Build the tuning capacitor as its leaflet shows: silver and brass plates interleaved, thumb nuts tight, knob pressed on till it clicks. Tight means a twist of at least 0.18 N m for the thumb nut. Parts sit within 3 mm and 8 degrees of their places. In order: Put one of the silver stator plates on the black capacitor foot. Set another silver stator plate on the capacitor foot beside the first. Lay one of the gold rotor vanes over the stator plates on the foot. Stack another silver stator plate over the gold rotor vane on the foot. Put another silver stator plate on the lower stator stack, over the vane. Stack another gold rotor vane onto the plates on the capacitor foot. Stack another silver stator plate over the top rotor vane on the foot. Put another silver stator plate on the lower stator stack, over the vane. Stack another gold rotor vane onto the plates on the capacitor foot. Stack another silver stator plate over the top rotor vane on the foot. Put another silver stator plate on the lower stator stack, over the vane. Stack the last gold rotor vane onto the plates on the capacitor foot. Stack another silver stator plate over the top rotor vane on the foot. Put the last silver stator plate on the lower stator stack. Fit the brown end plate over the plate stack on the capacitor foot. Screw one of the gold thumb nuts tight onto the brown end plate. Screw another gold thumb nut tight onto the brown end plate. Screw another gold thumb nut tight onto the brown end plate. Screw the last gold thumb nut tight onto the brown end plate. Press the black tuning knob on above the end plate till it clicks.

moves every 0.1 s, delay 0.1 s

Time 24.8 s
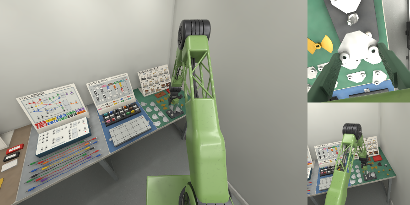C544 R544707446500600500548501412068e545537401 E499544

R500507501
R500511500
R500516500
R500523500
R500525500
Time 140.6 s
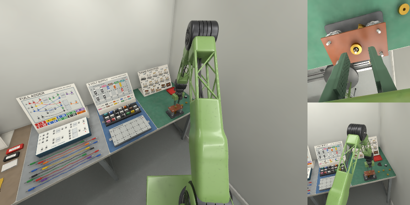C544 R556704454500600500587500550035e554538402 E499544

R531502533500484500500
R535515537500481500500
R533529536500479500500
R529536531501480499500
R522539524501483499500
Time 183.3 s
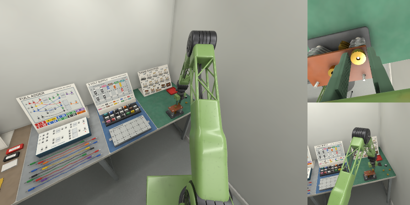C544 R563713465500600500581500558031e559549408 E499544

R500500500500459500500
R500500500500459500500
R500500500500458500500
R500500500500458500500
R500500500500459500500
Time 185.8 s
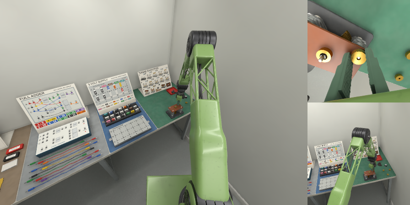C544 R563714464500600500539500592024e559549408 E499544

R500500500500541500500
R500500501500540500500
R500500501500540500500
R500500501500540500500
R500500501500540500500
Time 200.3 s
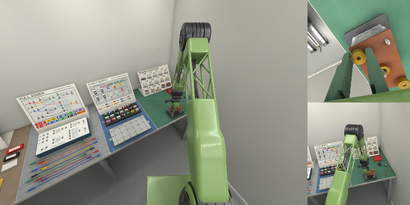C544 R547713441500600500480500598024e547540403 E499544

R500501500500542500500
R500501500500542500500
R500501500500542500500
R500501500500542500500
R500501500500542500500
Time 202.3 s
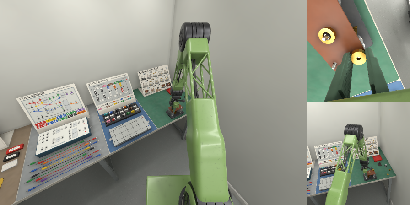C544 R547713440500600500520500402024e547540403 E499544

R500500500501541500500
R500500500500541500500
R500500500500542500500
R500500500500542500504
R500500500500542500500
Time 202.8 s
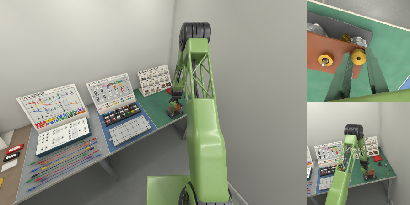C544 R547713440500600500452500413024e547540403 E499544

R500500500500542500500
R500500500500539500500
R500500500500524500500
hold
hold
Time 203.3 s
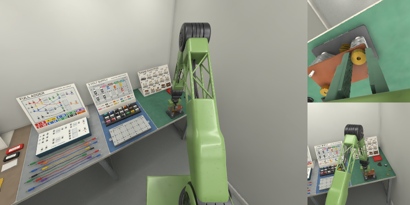C544 R547713441500600500405500470024e547540403 E499544

R500500500500500500500
hold
R500500500500500500510
R500500500500500500507
hold
hold
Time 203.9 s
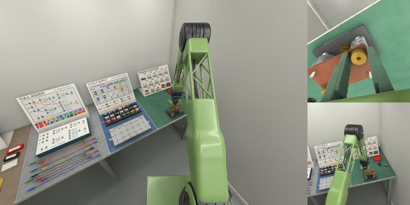C544 R547713441500600500404500471031e547540403 E499544

R500500500500498500500
R500500500500483500500
R500500500500467500500
R500500500500460500500
R500500500500458500500
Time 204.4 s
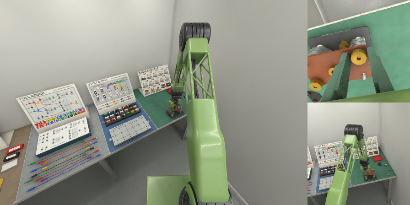C544 R547713441500600500419500442031e547540403 E499544

R500500500500458500500
R500500500500459500500
R500500500500459500500
R500500500500458500500
R501500500500458500500
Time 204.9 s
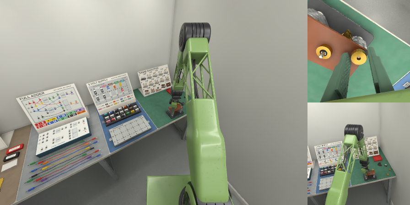C544 R547713441500600500476500403031e547540403 E499544

R501500500500459500500
R500500500500459500500
R499500500500458500500
R500500500500458500500
R500500500500459500500
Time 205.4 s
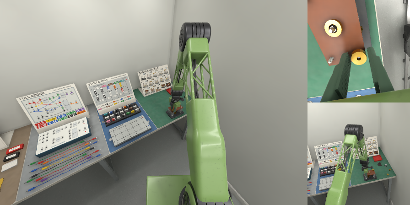C544 R547713441500600500559500419031e547540403 E499544

R500500500500459500500
R500500500500458499500
R500500500500458499500
R500500500500459500500
R500500500500459500500
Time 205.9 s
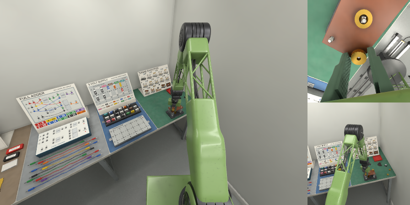C544 R547713441500600500599500484031e547540403 E499544

R500500499500458500500
R500500499500458500500
R500500500500459500500
R500500500500459499500
R500500500500458499500
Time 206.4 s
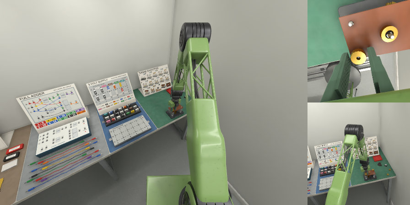C544 R547713440500600500586500552031e547540403 E499544

R500500500500458500500
R500500500500458500500
R500500500500459500500
R500500500500459500500
R500500500500458499500
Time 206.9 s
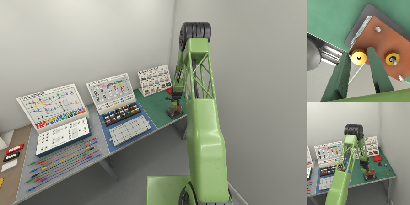C544 R547713440500600500516500599031e547540403 E499544

R500500500500458499500
R500500500500459500500
R501500500500459500500
R500500500500458500500
R499500500500458500500
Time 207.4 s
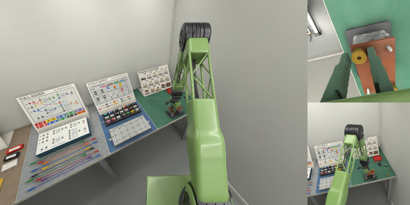C544 R547713440500600500441500581031e547540403 E499544

R500500500500459500500
R500500500500462499500
R500500500500476499500
R500500500500491500500
hold
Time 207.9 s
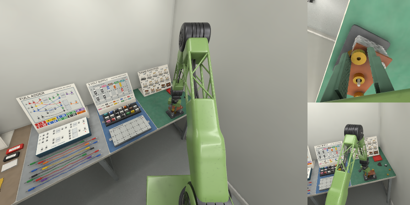C544 R547713440500600500406500533031e547540403 E499544

hold
hold
R500500500500500500488
hold
hold
hold
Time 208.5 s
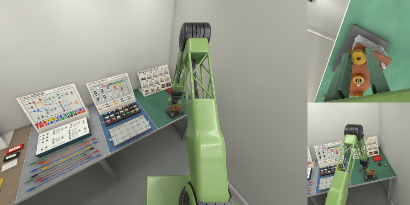C544 R547713440500600500405500533026e547540403 E499544

hold
R500500500500500500493
R500500500500510500500
R500500500500527500504
R500500500500538500500
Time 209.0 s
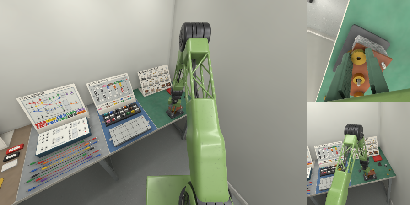C544 R547713441500600500407500538024e547540403 E499544

R500500500500541500500
R500500500500541500500
R500500500500541501500
R500500500500542501500
R500500500500542500500
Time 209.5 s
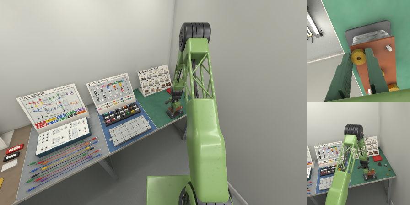C544 R547713440500600500451500587024e547540403 E499544

R500500500500542500500
R500500500500542500500
R500500500500541500500
R500500500500541500500
R500500500500542500500
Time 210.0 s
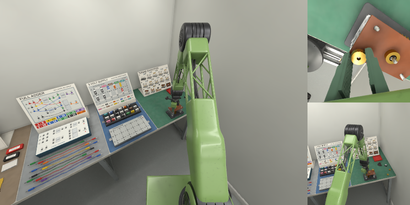C544 R547713440500600500535500594024e547540403 E499544

R500500500500542500500
R500500500500542500500
R500500500500541500500
R500500500500541500500
R500500500501542500500
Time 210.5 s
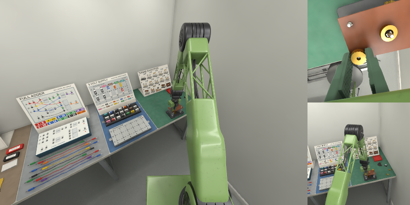C544 R547713440500600500591500542024e547540403 E499544

R500500500501542500500
R500500500500541500500
R500500500500541501500
R500500500500542501500
R500500500500542500500
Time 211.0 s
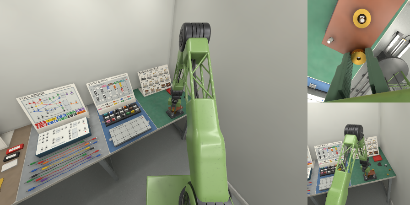C544 R547713440500600500594500466024e547540403 E499544

R500500500500542500500
R500500500500542500500
R500500500500541500500
R500500500500541500500
R500500500500542500500
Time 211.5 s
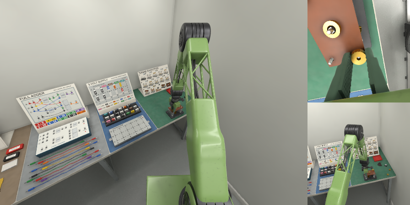C544 R547713440500600500542500409024e547540403 E499544

R500500500501542500500
R500500500501542500500
R500500500500532500500
R500500500500515500500
hold
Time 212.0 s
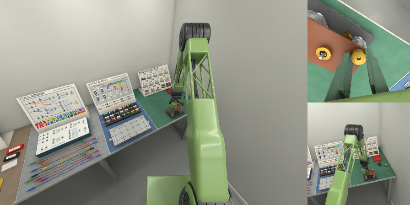C544 R547713440500600500470500405024e547540403 E499544

hold
R500500500501517500500
R500500500501535500500
R500500500500541500500
R500500500500541500500
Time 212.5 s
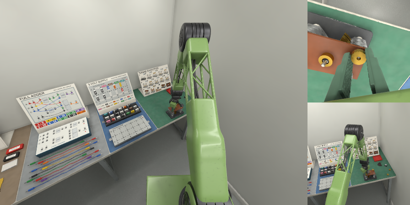C544 R547713440500600500444500417024e547540403 E499544

R500500500500542500500
R500500500500539500500
R500500500500524500500
R500500500500509500500
hold
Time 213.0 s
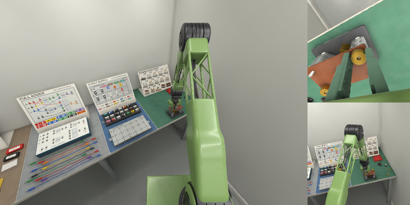C544 R547713440500600500405500470024e547540403 E499544

hold
R500500500500500500510
R500500500500500500507
hold
hold
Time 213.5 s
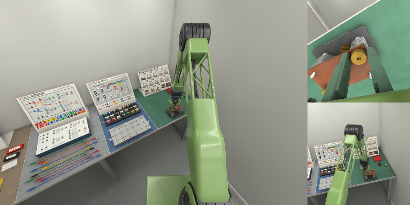C544 R547713440500600500404500472030e547540403 E499544

R500500500500497500500
R500500500500482500500
R500500500500467500500
R500500500500460500500
R500500500500458500500
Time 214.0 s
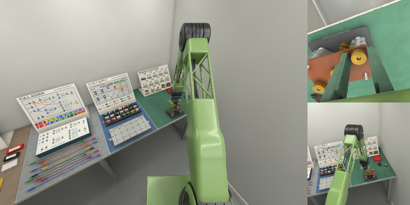C544 R547713440500600500415500448031e547540403 E499544

R500500500500458500500
R500500500500459500500
R500500500500459500500
R500500500500458500500
R500500500500458500500
